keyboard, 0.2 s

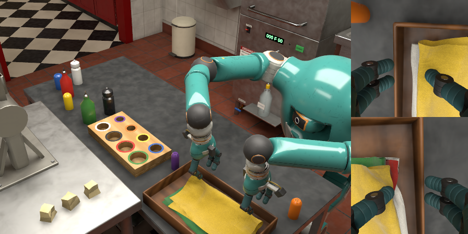R 100 826 885, 14 98 13, 71 -19 68, 37, tips 0 -28 145, 12 27 147, -12 26 146. L 236 821 739, 13 98 14, -71 19 -67, 37, tips 0 28 146, 12 -27 147, -12 -26 147. Base. Camera 902, 0 57 82, 100 0 0

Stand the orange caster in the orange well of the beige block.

R> d6 r5 w6 l1 L> d5 r4 w5 x1
